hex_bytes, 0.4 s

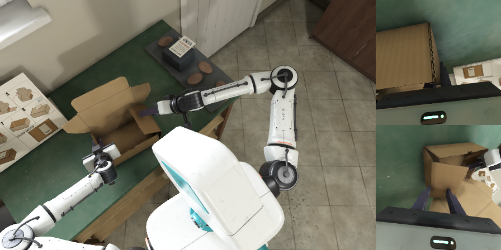R -159 941 454, -72 68 14, -67 -62 -41, 51. L -379 1017 353, -42 64 65, -85 -2 -53, 10. Base. Camera 1052, 1 92 39, 100 -1 0

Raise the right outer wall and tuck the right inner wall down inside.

8418008B3B596AA5EBA22800800800800800800EF78077FD7FD
